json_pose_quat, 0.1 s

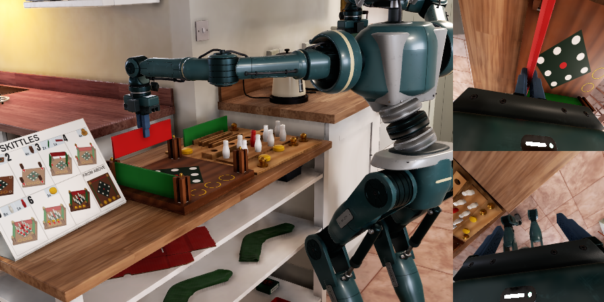R 389 -150 1048, 0 0 -100, 0 -100 0, 110. L 373 690 875, 0 0 -100, -90 -44 0, 7. Base. Camera -1144 1167 1295, 85 -43 -30, -46 -89 -4
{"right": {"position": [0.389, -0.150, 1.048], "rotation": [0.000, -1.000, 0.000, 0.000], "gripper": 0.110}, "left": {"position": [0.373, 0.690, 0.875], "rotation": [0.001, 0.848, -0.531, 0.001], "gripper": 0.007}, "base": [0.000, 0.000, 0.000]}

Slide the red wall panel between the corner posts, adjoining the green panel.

{"left": {"position": [0.374, 0.689, 0.871], "rotation": [0.000, 0.848, -0.531, 0.000], "gripper": 0.000}}
